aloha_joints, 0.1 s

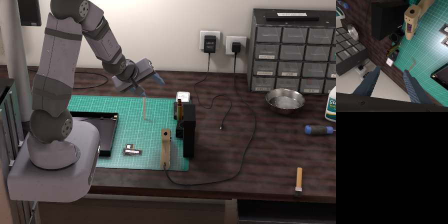R joints -66 17 133 9 -17 -54, 279 453 215, 35 65 -68, -83 -13 -54, 65. Torso joints 804. Camera 418 -1163 1175, -4 84 -55, 100 6 1
[-1.147, 0.290, 2.318, 0.164, -0.296, -0.945, 0.51, 0.804]

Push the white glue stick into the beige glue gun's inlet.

[-1.229, 0.434, 2.268, 0.223, -0.429, -0.654, 0.45, 0.804]
